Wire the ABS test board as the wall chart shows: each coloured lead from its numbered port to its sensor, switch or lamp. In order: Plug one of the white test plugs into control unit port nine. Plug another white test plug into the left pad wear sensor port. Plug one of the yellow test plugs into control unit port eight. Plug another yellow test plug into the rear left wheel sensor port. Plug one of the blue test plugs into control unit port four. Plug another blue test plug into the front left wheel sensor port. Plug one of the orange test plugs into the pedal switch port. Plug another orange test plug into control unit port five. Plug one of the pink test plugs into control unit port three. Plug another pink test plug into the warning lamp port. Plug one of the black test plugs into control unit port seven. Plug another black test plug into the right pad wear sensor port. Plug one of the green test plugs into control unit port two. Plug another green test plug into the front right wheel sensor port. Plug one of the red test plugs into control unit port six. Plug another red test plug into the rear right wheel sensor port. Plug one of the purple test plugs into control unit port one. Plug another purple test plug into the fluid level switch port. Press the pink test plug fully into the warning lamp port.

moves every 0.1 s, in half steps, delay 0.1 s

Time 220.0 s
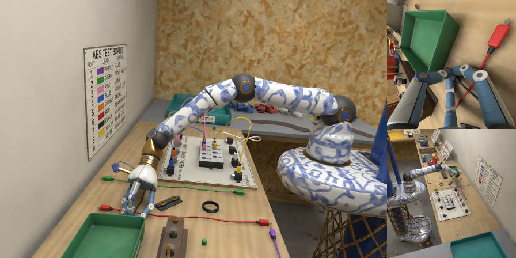C518 R465625421482566428516575564006t500493643i511504645m486504646e543538481

hold
hold
R500476500
R502450503
R507426514499498496500i472488480m530489479
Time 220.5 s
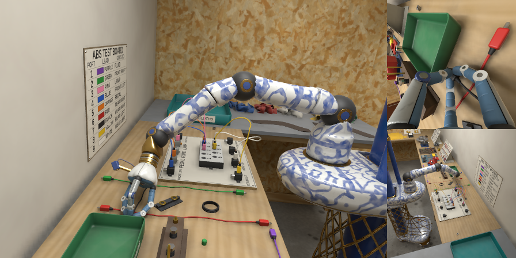C518 R465620421481566428516575564006t500493643i511504645m487504646e543534481

R515410526499496491500
R524396542500492486500
R533386555499490481500
R537380565500490478500
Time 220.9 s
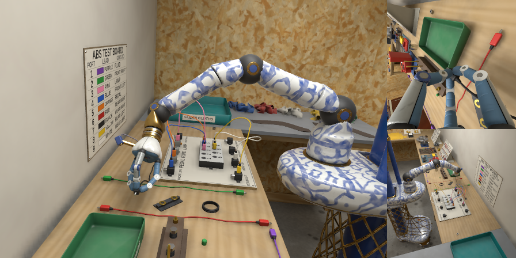C518 R470598429490567427520573565006t500494643i511505645m487504646e548519485

R540384570501488477500
R549398583509488477500
R558418596516490482500t500512493i472488480m531490479
R566448608526492485500
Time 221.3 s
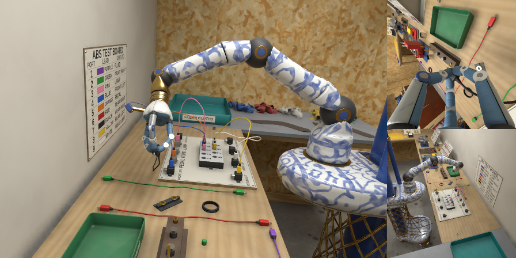C518 R480577447505572431526566570006t500494643i511505645m487504646e555507490

R572474616535492488500
R574490619539492490500
R575496621542494491500
R574498619543494492500
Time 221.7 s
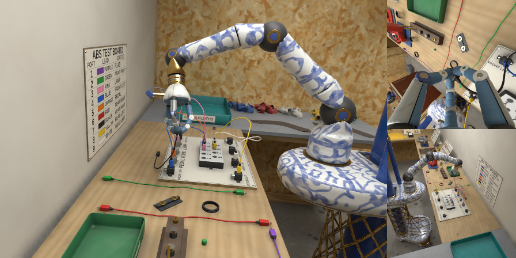C518 R496574473512587453527543586006t500494643i511505645m487505646e565494491

R574498619543492492500m531490478
R575498621545492491500i471489479
R575498621545494491500
R574498619543494492500
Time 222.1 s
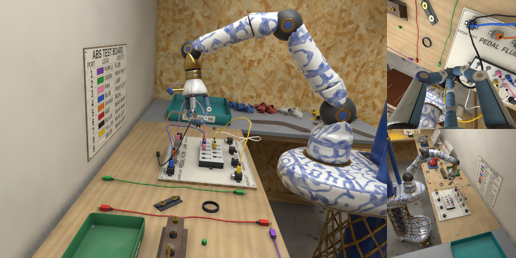C518 R512574500517597482524513596006t500494643i511505645m487505646e575485490

R573500617545494491500t500511493m532490477
R572510616552494494500
R568526606558492499500
R550552573567492510500
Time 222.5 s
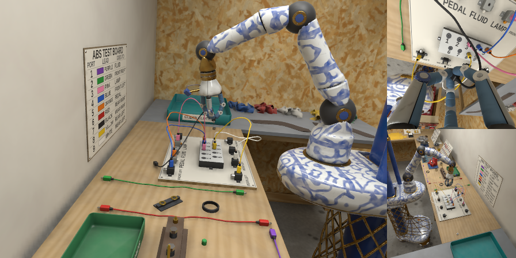C518 R528577525520596518520478596006t500494643i511505645m487505646e583480488

R528578537571490519500
R508598509561488522500
R501604497545490520500t500510494i470489478m532491477
R499592496526494514500
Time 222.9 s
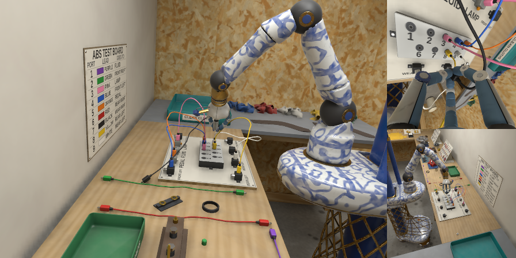C518 R531596531505582557520443580006t500494643i511505645m487505646e577484473

R501574497
R500554500
R500534500
R500516500
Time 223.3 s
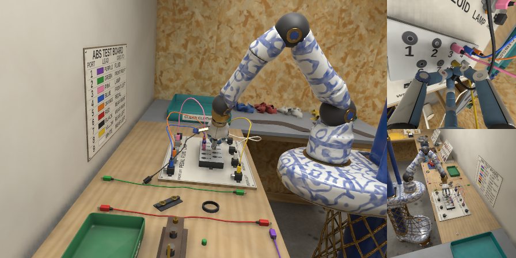C518 R531609531502580561521440578006t500494643i511505645m487505646e569492466

Rt499509495
R500500500
hold
Ri469489478
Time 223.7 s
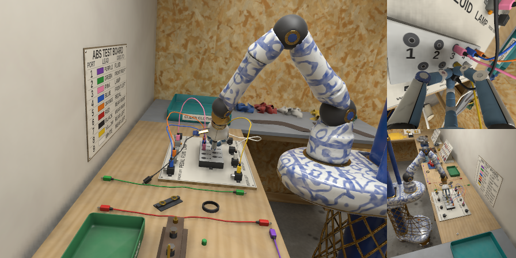C518 R531609531502580560521441578006t500493643i511505645m487505646e568493466

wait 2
R501502497499500498500m533491477
R500502493498500497500t499508496
R498502494496500498500
R498504494
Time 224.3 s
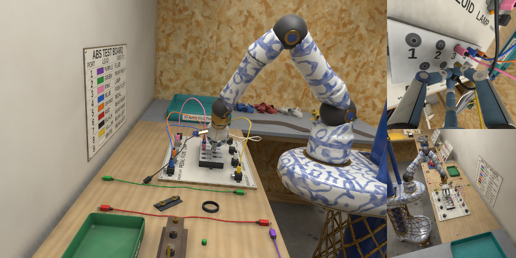C518 R531610530503580560520441578006t500493644i511505645m487505646e568493467

R501508497t499508495
R500512500t499508495
R500512500m533492476
R500512500t499508496i469490478
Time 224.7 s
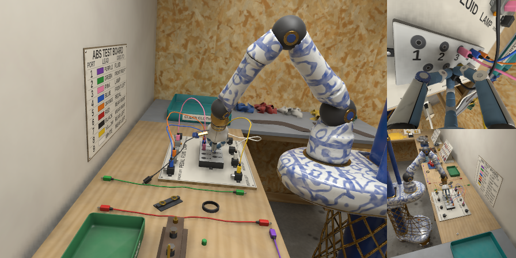C518 R531612529503581559520442579006t500493643i511505645m487505646e567494466

R500514500t499508496
R500518500t499507496i470490478
R500522500m533491476e488514503
R498524501t499506497e486516505
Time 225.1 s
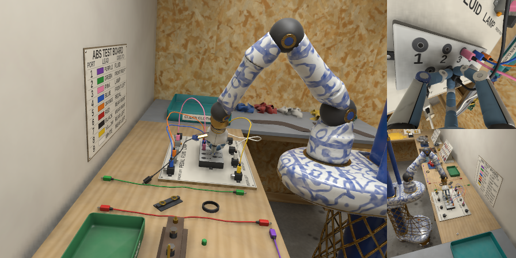C518 R531614529503581559520442579006t500494643i512506645m487507645e565496466

R499520503i469490479
Rt500513492i473485481m527484481
R499506503
R499498503t500512492
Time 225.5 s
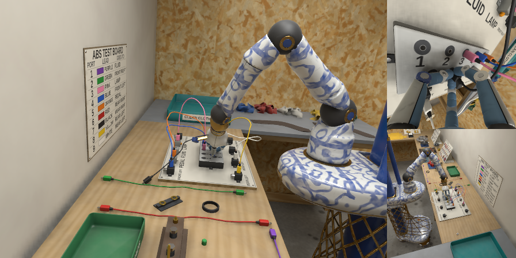C518 R531616529503580559520441579005t500496642i512506645m487508645e565497466

R499498503
Rt500513491i473487481m527486481
Ri473488481
hold
hold
